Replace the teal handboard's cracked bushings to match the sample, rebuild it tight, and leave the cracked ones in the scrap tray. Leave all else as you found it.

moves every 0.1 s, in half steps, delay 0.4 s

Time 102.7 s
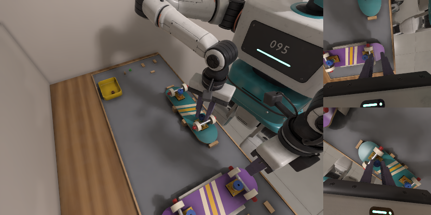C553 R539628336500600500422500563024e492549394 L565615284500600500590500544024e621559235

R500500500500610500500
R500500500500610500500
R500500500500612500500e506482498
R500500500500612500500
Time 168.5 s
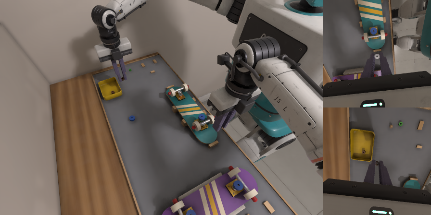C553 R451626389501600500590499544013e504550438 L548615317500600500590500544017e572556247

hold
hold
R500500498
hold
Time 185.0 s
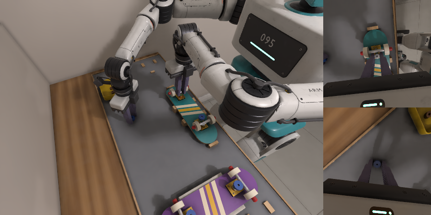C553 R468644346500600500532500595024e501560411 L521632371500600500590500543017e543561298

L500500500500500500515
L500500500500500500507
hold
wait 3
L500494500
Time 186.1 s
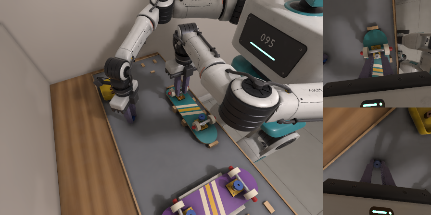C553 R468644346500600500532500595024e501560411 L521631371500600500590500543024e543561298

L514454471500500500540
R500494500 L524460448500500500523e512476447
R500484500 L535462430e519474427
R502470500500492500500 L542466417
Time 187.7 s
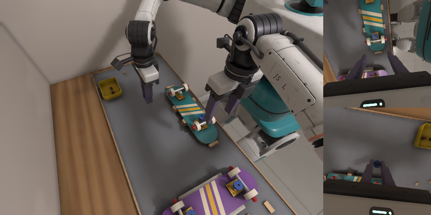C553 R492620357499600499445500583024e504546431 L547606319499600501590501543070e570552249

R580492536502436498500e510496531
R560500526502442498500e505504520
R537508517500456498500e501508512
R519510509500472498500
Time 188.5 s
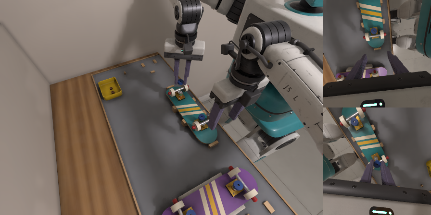C553 R521616371500600499401500513024e508545445 L548608317500600500590500543070e572553247

R502518500
R502532500
R502540498
R502536498
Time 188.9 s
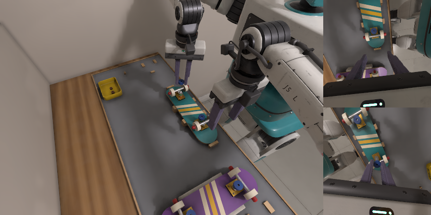C553 R521616371500600500401500512024e507545445 L548608317500600500590500543070e572553247

R500528500500500500500
R500520500
R500514500
R500512500
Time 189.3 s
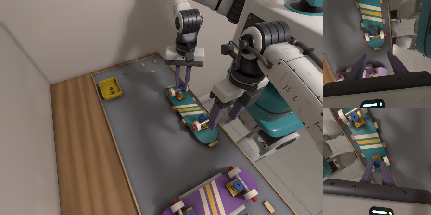C553 R522624371500600500401500513024e506549444 L548608317500600500590500543070e572553247

R500512500500504500500
R500508500500524500500
R500502500500548500500e502490498
R500502500500576500500
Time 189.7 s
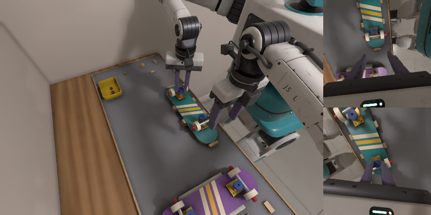C553 R522628371500600500401500513024e506551444 L548608317500600500590500543070e572553247

R500502500500600500500
R500502500500610500500e500492498
R500502500500612500500
R500502500500612500500e502490500
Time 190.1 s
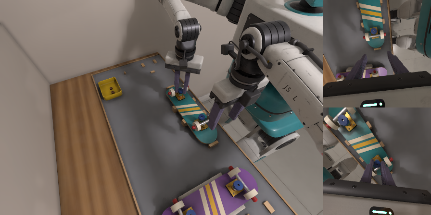C553 R522628371500600500411500546024e506550443 L548608317500600500590500543070e572553247

R500502500498612500500
R500502500498612500500
R500502500500612500500e502486498
R500502500500612500500
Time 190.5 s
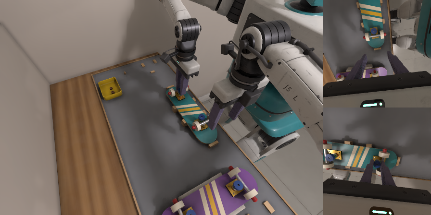C553 R521628371500600500476500597024e506548443 L548608317500600500590500543070e572553247

R500502500498610500500
R500502500498610500500e504488498
R500502500500612502500
R500502500500612502500
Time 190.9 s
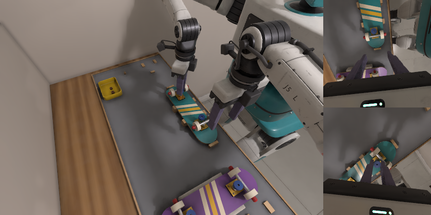C553 R521628371500600500558500581024e507546443 L548608317500600500590500543070e572553247

R500502500500612500500
R500502500500610500500e504484496
R500502500500610502500
R500502500500612502500
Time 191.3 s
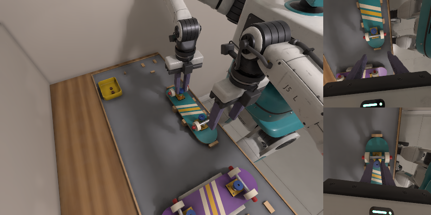C553 R522628371500600500600500510024e507543442 L548608317500600500590500543070e572553247

R500502500500612502500
R500502500500612502500e504482494
R500502500500606500500
R500502500500586500500
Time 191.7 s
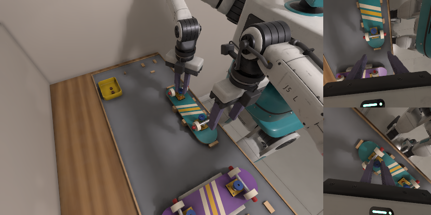C553 R522628371500600500573500431024e508541442 L548608317500600500590500543070e572553247

R500502500500562500500
R500502500500534500500
hold
R500502500500502500500
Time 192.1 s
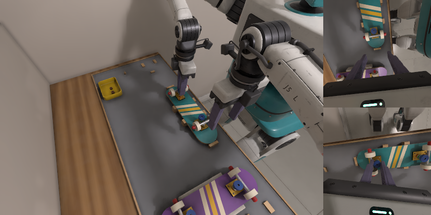C553 R522628371500600500504500400024e509538441 L548608317500600500590500543070e572553247

hold
hold
R500502500500498500514
R500502500500498500505
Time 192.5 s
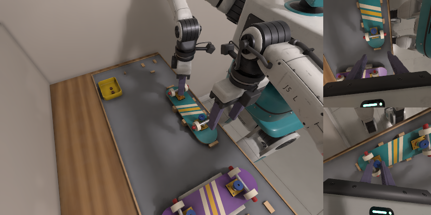C553 R522628371500600500488500401024e509538441 L548608317500600500590500543070e572553247

hold
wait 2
R500500500
R500498500500492500500
R500490500500452500500
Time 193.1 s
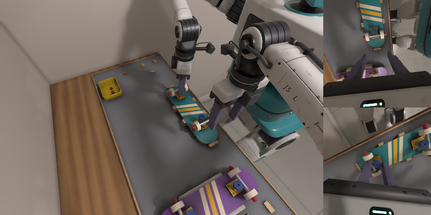C553 R522629371500600500488500401037e509538441 L548608317500600500590500543070e572553247

R500482500500410500500e502500506
R500484500500392500500e500504506
R500490500500390500500e498510506
R498496500500390500500e498512504
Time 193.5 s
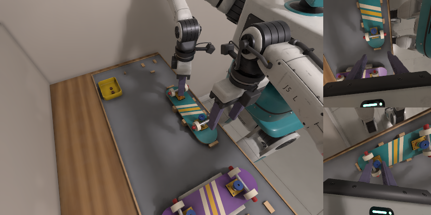C553 R522628371500600500496500400029e509538441 L548608317500600500590500543070e572553247

R498500500500388500500
R500500500500388500500
R500500500500390500500
R500500500502390500500e496510500
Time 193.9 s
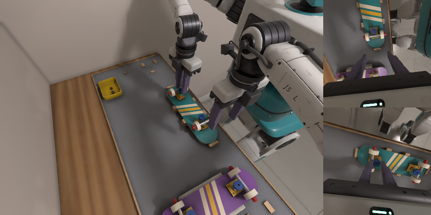C553 R522625371500600500570500429029e508540442 L548608317500600500590500543070e572553247

R500500500502388500500
R500500500500388500500
R500500500500390500500e498510504
R500500500500390500500
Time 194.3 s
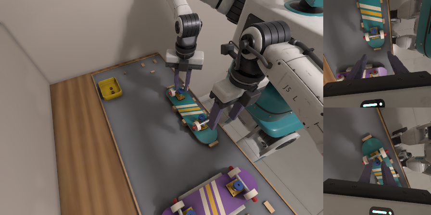C553 R522625371500600500600500506029e507543443 L548608317500600500590500543070e572553247

R500502500500388500500
R500504500502388500500e496510500
R500508500502390500500
R500510500500390500500
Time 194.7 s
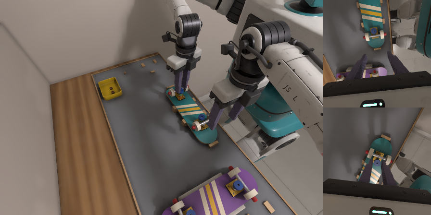C553 R522625371499600500561501579029e507546444 L548608317500600500590500543070e572553247

R500510500500390500500e498512500
R500508500502388500500e496508498
R500502500502396500471e498504498
R500500500500436500500
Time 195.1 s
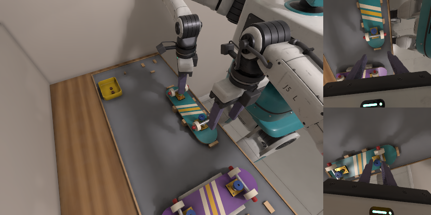C553 R522627371500600500480500598029e506550444 L548608317500600500590500543070e572553247

hold
R500500500500498500500
R500500500500504500500
R500500500500524500500
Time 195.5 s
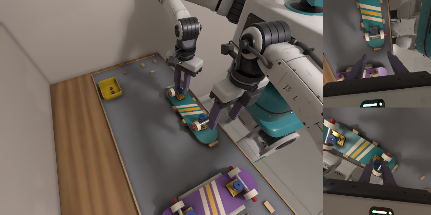C553 R522628371500600500417500555027e506551444 L548608317500600500590500543070e572553247

R500500500500550500500
R500500500500578500500
R500500500500600500500e502488500
R500500500500608500500
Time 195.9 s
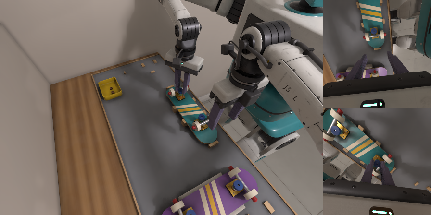C553 R522628371500600500417500555022e506551444 L548608317500600500590500543070e572553247

R500500500500610500500
R500500500500612500500
R500500500500612500500e502488500
R500500500500612500500
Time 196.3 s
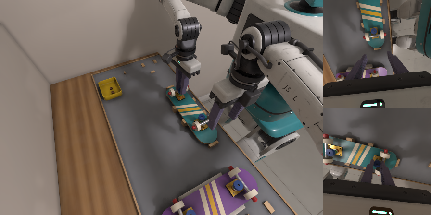C553 R522628371500600500466500594022e506549443 L548608317500600500590500543070e572553247

R500500500500610502500
R500500500500610502500e502486498
R500500500498612500500
R500500500498612500500
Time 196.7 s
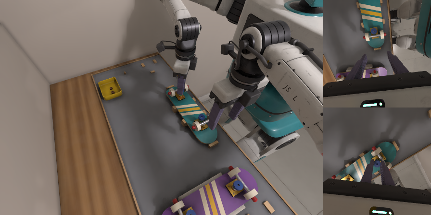C553 R522628371500600500549500587022e506547443 L548608317500600500590500543070e572553247

R500500500500610500500e504484498
R500500500500610502500
R500500500500612502500
R500500500500612500500
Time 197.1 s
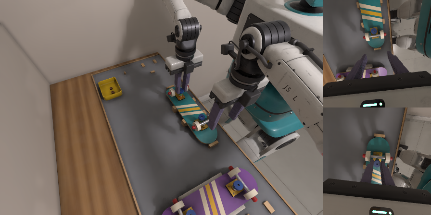C553 R522628371500600500598500520022e507545443 L548608317500600500590500543070e572553247

R500500500500612500500e504484496
R500500500500610502500
R500500500500606502500
R500500500500588500500
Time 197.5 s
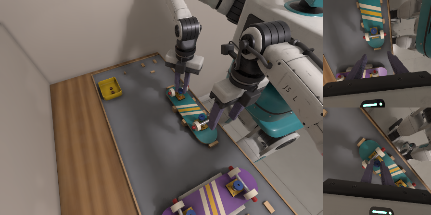C553 R522628371500600500579500439022e507543442 L548608317500600500590500543070e572553247

R500500500500564500515
R500500500500534500507e502490496
hold
hold
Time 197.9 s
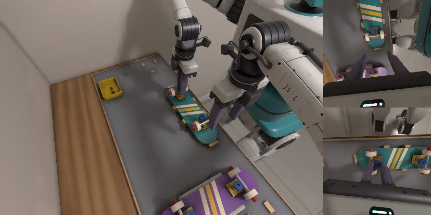C553 R522628371500600500510500401022e508540442 L548608317500600500590500543070e572553247

hold
hold
R500498500500492500500
R500494500500452500500
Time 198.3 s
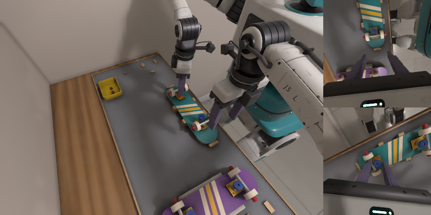C553 R522628371500600500488500401037e509539442 L548608317500600500590500543070e572553247

R500490500500410500500
R500490500500392500500
R500492500500390500500e500504502
R498494500500390500500
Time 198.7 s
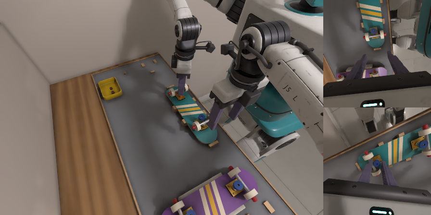C553 R522628371500600500496500400029e508539442 L548608317500600500590500543070e572553247

R500498500500390500500
R500500500500388500500
R500500500502388500500
R500500500500390500500e498508500
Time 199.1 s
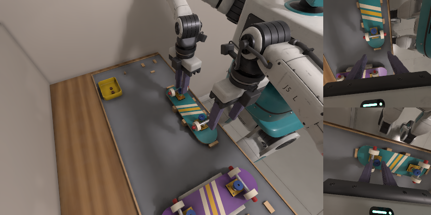C553 R522625371500600500570500429029e508541443 L548608317500600500590500543070e572553247

R500500500500390500500
R500500500500388500500 L500500500
R500502500500388500500
R500500500500390500500e500506502
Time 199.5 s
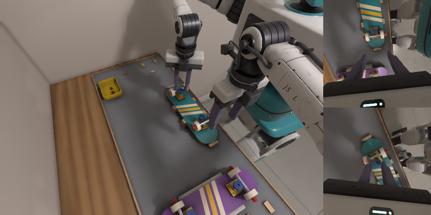C553 R522625371500600500600500506029e507544443 L548608317500600500590500543070e572553247

R500500500502390500500
R500504500502388500500
R500508500500388500500
R500510500500390500500e498510502
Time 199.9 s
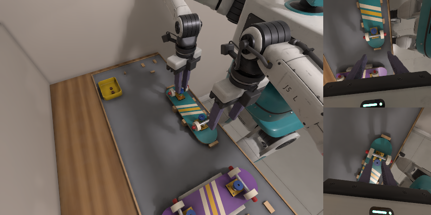C553 R522625371500600500561500579029e507547444 L548608317500600500590500543070e572553247

R500512500500390500500e498508498
R500508500500388500500e498510500
R500502500500396500471
R500500500500436500500
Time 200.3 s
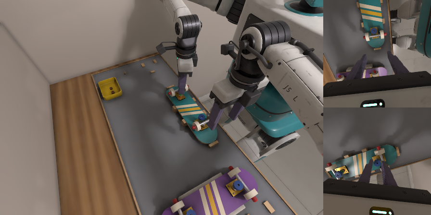C553 R522627371500600500480500598029e506550444 L548608317500600500590500543070e572553247

hold
hold
hold
hold
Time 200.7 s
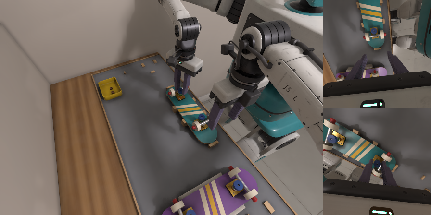C553 R522628371500600499417501555029e505552444 L548608317500600500590500543070e572553247

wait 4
R502500500
hold
hold
R502500500500522500500
R502500500500550500500
R502500500500578500500
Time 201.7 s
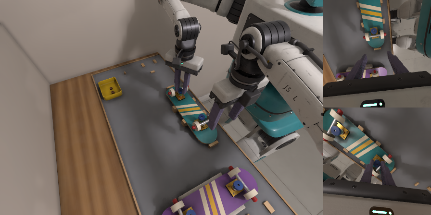C553 R522628371500600500415501553024e505552444 L548608317500600500590500543070e572553247

R502500500500600500500e502486496
R502500500500610500500
R502500498500612500500
R502500498500610500500
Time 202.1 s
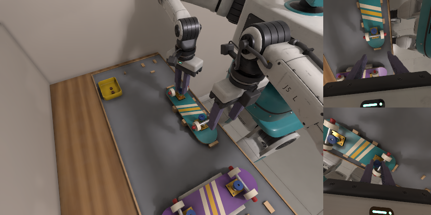C553 R522628371500600499439500579024e505552444 L548608317500600500590500543070e572553247

R502500498500610498500e502486496
R502500498500612498500
R502500498500612500500
R502500498498610500500
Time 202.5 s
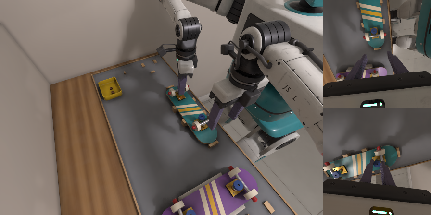C553 R522628371499600500519500598024e506550443 L548608317500600500590500543070e572553247

R500500498498610500500e502490498
R500500498498612500500
R500500498498612500500
R500500498500612500500e502488496
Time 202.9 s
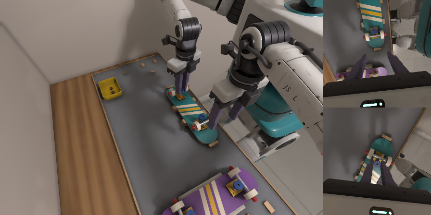C553 R522628371500600500586500550024e506548443 L548608317500600500590500543070e572553247

R500500498500610500500
R500500498500610502500e502486498
R500500500500612502500
R500500500500612502500e504484498
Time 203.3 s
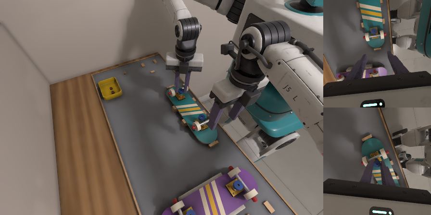C553 R522628371500600500594500467024e507545443 L548608317500600500590500543070e572553247

R500500500500608500500
R500500500500588500500
R500500500500562500514
R500500500500532500505
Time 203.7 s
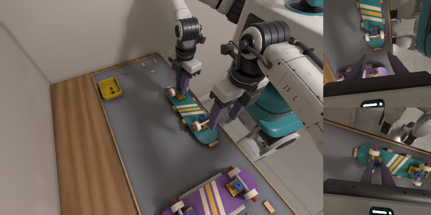C553 R522628371500600500537500407024e507543442 L548608317500600500590500543070e572553247

R500500500500510500500
hold
hold
hold
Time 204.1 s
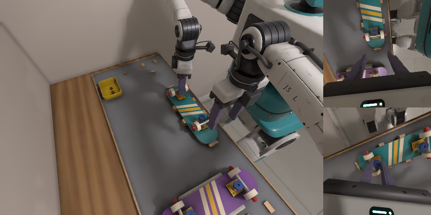C553 R522628371500600500489500401036e508541442 L548608317500600500590500543070e572553247

R500500500500492500500
R500494500500452500500e502496500
R500488500500410500500
R500488500500392500500
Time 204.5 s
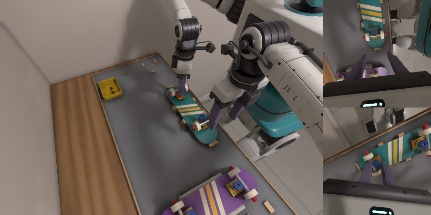C553 R522628371500600500489500401029e508541442 L548608317500600500590500543070e572553247

R500492502500390500500
R500496500500390500500e498508504
R500498500500390500500
R500500500500388500500
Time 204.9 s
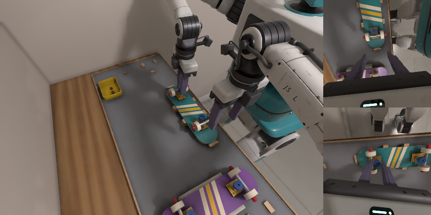C553 R522626371500600500544500410029e508542443 L548608317500600500590500543070e572553247

R500500500500388500500e498510502
R500500500500390500500
R500500500500390500500
R500500500500388500500
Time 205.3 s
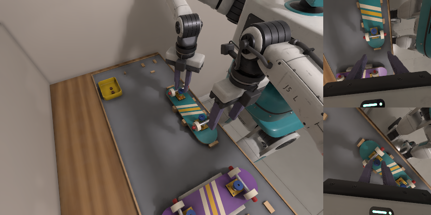C553 R522625371500600500597500474029e507545443 L548608317500600500590500543070e572553247

R500500500502388500500e496508498
R500500500502390500500
R500502500500390500500
R500506500500388500500e498512502
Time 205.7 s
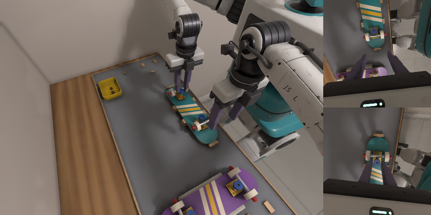C553 R522625371500600500583500556029e506548444 L548608317500600500590500543070e572553247

R500508500500388500500
R500510500500390500500
R500512500500390500500e498512498
R500508500502388500500e498502496
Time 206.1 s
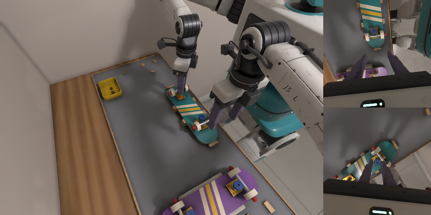C553 R522626371500600500512500599029e506550444 L548608317500600500590500543070e572553247

R500502500502396500471
R500500500500436500500
hold
hold
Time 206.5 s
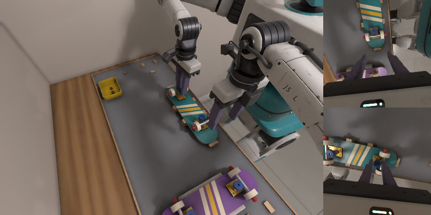C553 R522628371500600500433500574029e505553444 L548608317500600500590500543070e572553247

hold
R500500500500500500500
R500500500500504500500
R500500500500524500500
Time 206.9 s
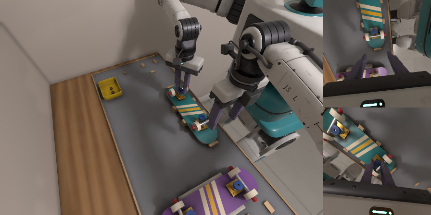C553 R522628371500600500415500552023e505553444 L548608317500600500590500543070e572553247

R500500500500548500500
R500500500500578500500
R500500500500600500500e502486498
R500500500500608500500
R500500500500610500500
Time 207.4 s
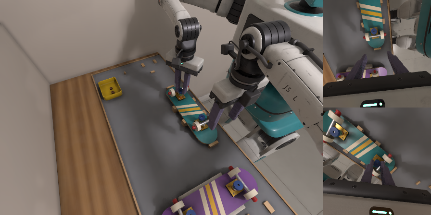C553 R522628371500600500422500563023e505553444 L548608317500600500590500543070e572553247

R500500500500612500500
R500500500500612500500e502488498
R500500500500612500500
R500500500500612500500
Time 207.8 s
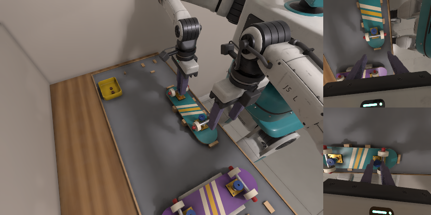C553 R522628371500600500487500599023e506551444 L548608317500600500590500543070e572553247

R500500500500610500500
R500500500500610500500e502486498
R500500500500612500500
R500500502500612502500
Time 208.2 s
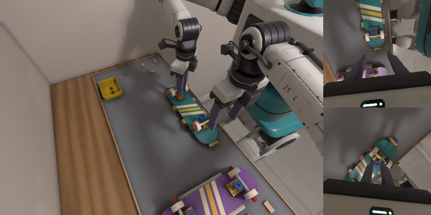C553 R522628371500600500567500575023e506550443 L548608317500600500590500543070e572553247

R500500502500610502500
R500500500500610500500e502486498
R500500500500612500500
R500500500500612500500
